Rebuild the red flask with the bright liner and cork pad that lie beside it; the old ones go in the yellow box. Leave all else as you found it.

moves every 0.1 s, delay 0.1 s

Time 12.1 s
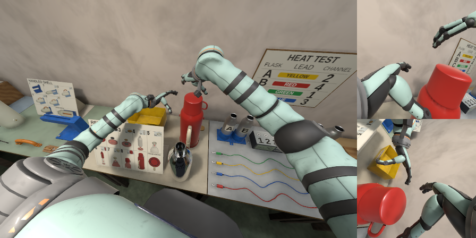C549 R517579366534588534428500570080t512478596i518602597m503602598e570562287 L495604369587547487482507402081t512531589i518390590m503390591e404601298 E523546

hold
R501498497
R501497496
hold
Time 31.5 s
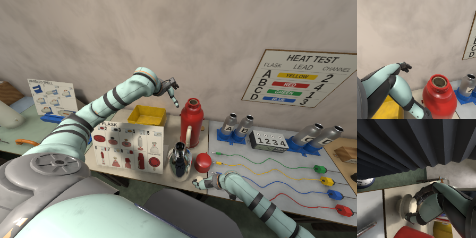C548 R527677294487588546404500473031t513516604i518561605m503559605e594618225 L499587359557582501502500400081t513530589i518391591m503390592e409583316 E523546

R500498499t500499500i500501500m500501500 L503498500501511503500t500489509i500513509m500512509
R500497499t500499500i500501500m500501500 L504498501500515504500t500491507i500514509m500513509e504499503
R501495500t500499500i500502500m500502500 L505497501500517505500t500494503i500513507m500513507
R501489500t500498500i500502500m500503500 L506498501501518505500t500495502i500513505m500513504
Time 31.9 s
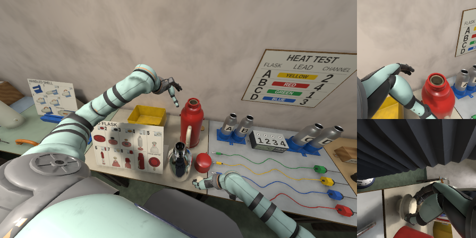C548 R527677294487588546404500473035t512514604i518563606m503560605e594618225 L500587360554584493487500401081t513521598i518403600m503402601e410583317 E523546

R501482498t500495500i500506500m500506500 L506498501502518504500t500495502i500505502m500506502
R508482496500503500500t500490500i500510500m500511501 L506497501502518504500t500494504m500504501
R517486493500507500500t500490500i500510500m500512501 L506497501502518504500t500494503i500503500m500504500
R529489489500510500500t500494500e515494474 L507498501502518504500i500504501
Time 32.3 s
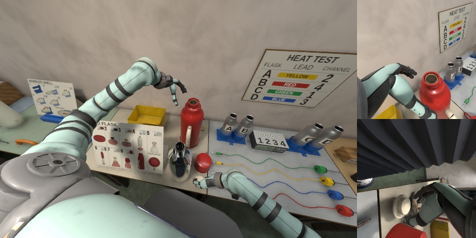C548 R529671293488588546403500474046t512509604i518569606m503567605e598616224 L502587360544588481460500408081t513514601i518413604m503413605e412581319 E523546

R538490486500513500500m501504500 L507498500503518504500t500495502
R542491485500515500500 L506497500503517504500t500495501
R543493484501515500500 L506497500503517504500
R543493482501515500500 L506498501504518503500e516500507
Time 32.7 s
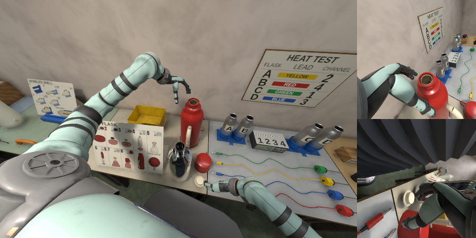C548 R544667288497588547400500493060t512503604i518575606m503575606e605612211 L504586361532591474436500423079t513508604i518416605m503416605e417579323 E523546

R542493480500515500500 L506498501504518503500e517500507
R540492478500515500500 L506498501504518503500
R538492477500515500500e507481463 L506498501504518502500
R532493482500513500500 L506498500504517502500
